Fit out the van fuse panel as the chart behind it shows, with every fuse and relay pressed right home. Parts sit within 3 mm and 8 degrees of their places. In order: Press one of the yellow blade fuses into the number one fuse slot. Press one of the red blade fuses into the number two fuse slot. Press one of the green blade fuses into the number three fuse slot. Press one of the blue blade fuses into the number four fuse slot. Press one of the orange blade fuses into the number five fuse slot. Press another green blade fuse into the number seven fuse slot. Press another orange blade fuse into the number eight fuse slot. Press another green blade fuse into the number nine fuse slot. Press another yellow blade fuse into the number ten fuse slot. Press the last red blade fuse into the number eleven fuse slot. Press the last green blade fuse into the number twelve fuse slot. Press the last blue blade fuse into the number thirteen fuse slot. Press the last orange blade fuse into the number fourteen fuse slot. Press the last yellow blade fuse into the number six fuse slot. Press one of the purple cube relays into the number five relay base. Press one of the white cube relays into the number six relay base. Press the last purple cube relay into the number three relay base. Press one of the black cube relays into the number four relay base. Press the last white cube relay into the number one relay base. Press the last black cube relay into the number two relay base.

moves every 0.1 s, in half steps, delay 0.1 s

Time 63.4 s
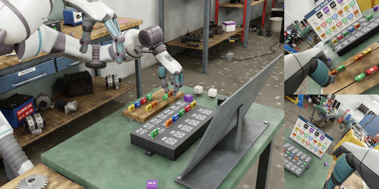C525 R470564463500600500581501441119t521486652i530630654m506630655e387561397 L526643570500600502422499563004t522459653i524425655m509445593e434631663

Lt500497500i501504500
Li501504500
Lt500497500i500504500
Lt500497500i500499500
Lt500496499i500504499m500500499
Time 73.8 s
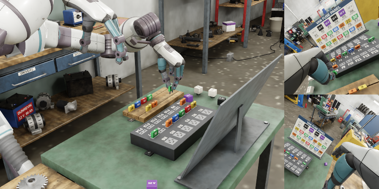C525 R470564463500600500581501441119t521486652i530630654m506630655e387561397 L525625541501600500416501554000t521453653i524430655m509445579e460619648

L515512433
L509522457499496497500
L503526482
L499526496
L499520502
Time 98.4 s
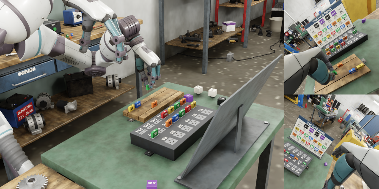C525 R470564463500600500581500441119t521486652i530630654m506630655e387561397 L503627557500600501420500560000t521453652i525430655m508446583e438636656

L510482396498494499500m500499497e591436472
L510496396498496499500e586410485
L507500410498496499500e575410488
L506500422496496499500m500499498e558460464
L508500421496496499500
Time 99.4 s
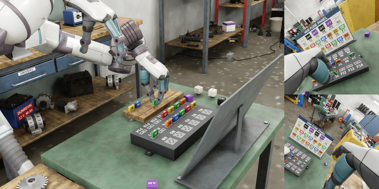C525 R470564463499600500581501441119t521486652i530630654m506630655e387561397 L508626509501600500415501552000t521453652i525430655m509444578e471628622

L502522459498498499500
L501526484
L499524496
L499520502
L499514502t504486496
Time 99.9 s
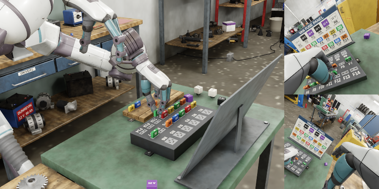C525 R470564463500600500581501441119t521486652i530630654m506630655e387561397 L508632504501600499414502551000t521453652i525430655m509444578e471632618

hold
L500502500
hold
hold
L501502498498500499500
L503506499
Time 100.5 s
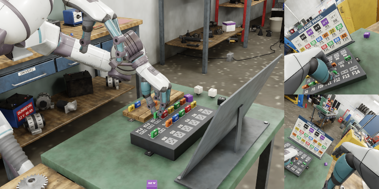C525 R470564463500600500581501441119t521486652i530630654m506630655e387561397 L508632504502600499414502551000t521453653i525430655m509444578e470632619

L502508501
L504508501
L504510501
L502510501
L500510500
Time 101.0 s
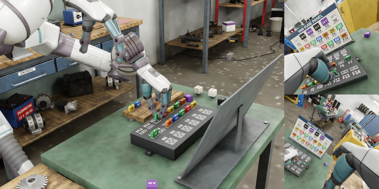C525 R470564463500600500581501441119t521486652i530630654m506630655e387561397 L509635504502600498414502551000t521453653i525430655m509444578e469633620

L498510499
hold
hold
hold
L500514500t505474490i504526489m500500502
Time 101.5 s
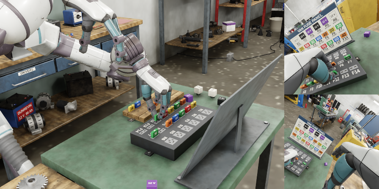C525 R470564463500600500581500441119t521486652i530630654m506630655e387561397 L509635504502600498414503551000t521453653i525430655m509444578e469633620

L500522500t508460480i508539478
L500528500t508457477i508542475m500500501
L500530500i508543474m500500499
L502536501t507458477
L502542501
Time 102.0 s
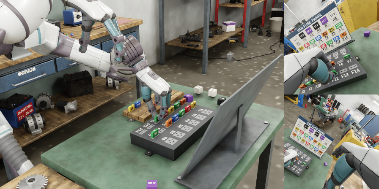C525 R469564463500600500581500441119t521486652i530630654m506630655e387561397 L509638504503600498414503551000t521451652i525430655m509444579e468634621

L503536499
hold
L503522499501502503500
L502510501
L502502501
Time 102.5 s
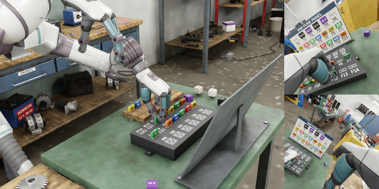C525 R469564463500600500581500441119t521486652i530630654m506630655e387561397 L509638504503600497414504552000t521451652i525430654m509445579e468635621

L502496501
L502496501
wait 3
Lt503477491i504524490
L502498501t500499500i500501500
Lt500501500i499500500
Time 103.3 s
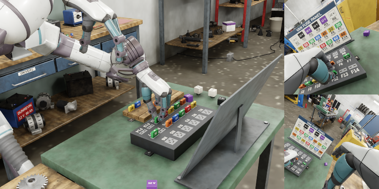C525 R470564463500600500581501441119t521486652i530630654m506630655e387561397 L509637504502600498414503552000t521452652i526430655m509445579e468634621

L500496500i499499500
L500480500t500500499
L499464504i500499499
L491460522502502501500t500504499i499496499m500500501
L479466546502504501500t500507501i499494500m500500502
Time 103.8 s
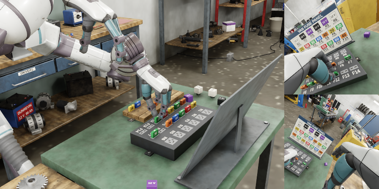C525 R470564463500600500581501441119t521486652i530630654m506630655e387561397 L509632505502600498415503552000t521454652i525428654m509445579e470632621

L468482574502506501500m500501509
L464496589501506503500m500501506
L464504589501506503500i499499500m500503506
L468504582501506503500m500502505e454444607
L471504573502506501500t500501500e455428603
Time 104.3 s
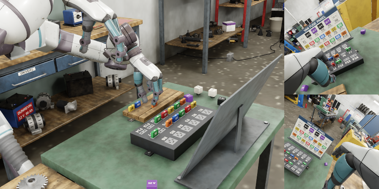C525 R470564463500600500581500441119t521486652i530630654m506630655e387561397 L500629524502600499417502556006t521461653i524422655m509447587e460621646

L474502561502506501500e458432587
L477500554501504503500m500499502e457472558
L479502552501504503500e451526531
L479514554504504501500m500499502e439572514
L478532558504504501500m500499502e422586513
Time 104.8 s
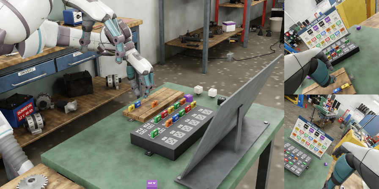C525 R470564463500600500581501441119t521486652i530630654m506630655e387562397 L494630539501600500420501560007t521462653i523422655m509447591e446620661

L481544548502504501500m500499501
L489548528502504501500
L497542510
L500534500
L501526498
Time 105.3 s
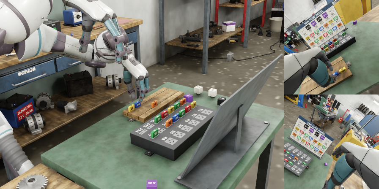C525 R470564463500600500581500441119t521486652i530630654m506630655e387561397 L490640548500600501422500563007t521462653i523422655m509446593e433631663

L500518500
L500510500
L500504500
hold
hold
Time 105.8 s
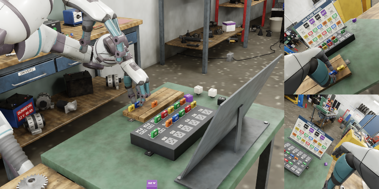C525 R470564463500600500581501441119t521486652i530630654m506630655e387561397 L490643548500600501422500563007t521462653i523422655m509446593e432633663

Lt500497500i500503500
Lt500496500i500504500
Li500504500
Lt500496500i500505500
Lt500496500i500505500
Li500505500
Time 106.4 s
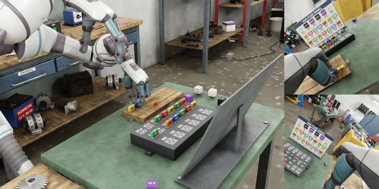C525 R470564463500600500581501441119t521486652i530630654m506630655e387561397 L490643548500600501422500563000t521456653i524428655m509446593e432633663

Lt500496500
Lt501496499i501506498m500500499
Lt501490497i502511496m500500496
Lt502485494i503516493
L500490500i503515494m500500496
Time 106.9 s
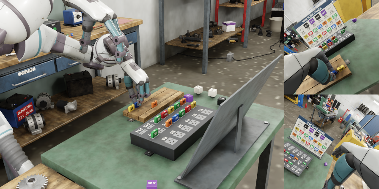C525 R470564463500600500581501441119t521486652i530630654m506630655e387561397 L490643548500600501422500563000t521455653i524430655m509446590e432633663

L500474500t502484495i503516494m500500496
L501452498500498500500m500500496
L502434494m500500496
L504432480500496500500
L509446459500496500500m500500496
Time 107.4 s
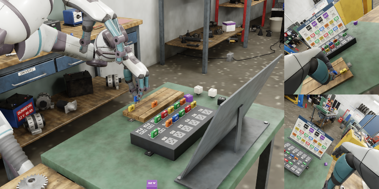C525 R470564463500600500581500441119t521486652i530630654m506630655e387561397 L490632547501600501421500562000t521454653i525430655m509446584e441625662

L512460443500496500500e582420480
L512476441498496499500m500500497e570430476
L513490445498496499500m500499498e554464467
L512500447497496501500e547492458
L512500443497496501500e545516443
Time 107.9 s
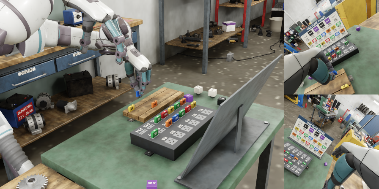C525 R470564463500600500581501441119t521486652i530630654m506630655e387561397 L494625533501600501419500558000t521453653i525430655m509445580e459611654

L515502433498496499500e544546420
L516500421498496499500
L517500411498496499500
L520498404499494497500
L519500405499494497500
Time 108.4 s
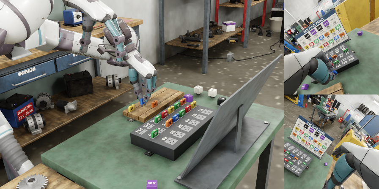C525 R470564463499600500581501441119t521486652i530630654m506630655e387561397 L498625514500600500416500555000t521453653i525430655m509445580e471625627

L519504414499494497500
L514510435t504485495m500499499
L509520459498498499500
L504524480498498499500
L502526494
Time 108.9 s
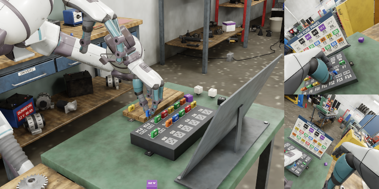C525 R470564463500600500581501441119t521486652i530630654m506630655e387561397 L502629496501600499414501551000t521454653i525430655m509444579e475631610

L500522500
L500516500
L500510500
hold
hold
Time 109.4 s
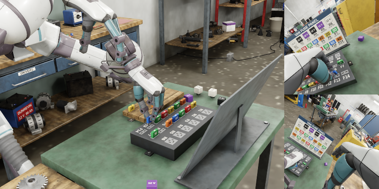C525 R470564463500600500581501441119t521486652i530630654m506630655e387561397 L502633496501600499414502551000t521454653i525430655m509444579e473632612

hold
L500502500501498498500
L500506500
L500508500
L504508501
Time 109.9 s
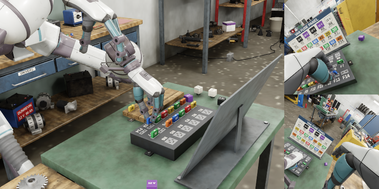C525 R470564463500600500581501441119t521486652i530630654m506630655e387561397 L502634496502600499414502550000t521454653i525430655m509444579e473633612

L504508501
L504508501t505485495
L500508500
L498510499
hold
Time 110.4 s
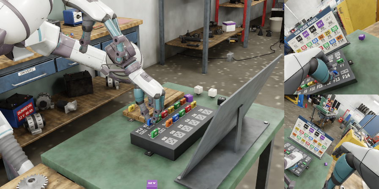C525 R470564463500600500581500441119t521486652i530630654m506630655e387561397 L503635496503600499414503550000t522453653i525430655m509444579e472633612

L500508500
hold
hold
L500516500t506474489i504527488m500501501
L500522500t508460480i508540478
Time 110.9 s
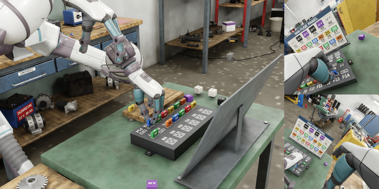C525 R470564463500600500581500441119t521486652i530630654m506630655e387561397 L503635496503600499414503550000t522453652i525431655m509444579e472633613

L500528500t509457477i509544475
L500530500i509544474
L500536500t507458477m500499499
L502542501
L502536501
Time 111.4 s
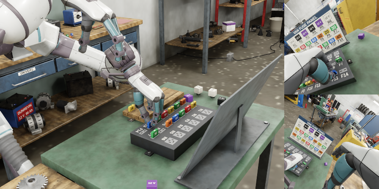C525 R469564463500600500581500441119t521486652i530630654m506630655e387561397 L502638496503600498414504550000t521451652i524430655m509444579e471634614

L502534501
L502522501
L504510501
L502502501
L502498501
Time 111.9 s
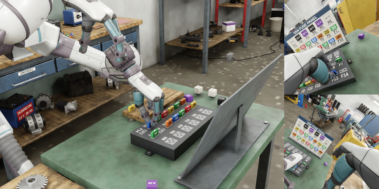C525 R470564463500600500581501441119t521486652i530630654m506630655e387561397 L502637496503600499414503550000t521452652i524430655m509444579e471634613

L502496501
hold
hold
L501498503t503477491i504524490
Lt501500500i500501500
Lt499501500i499499500
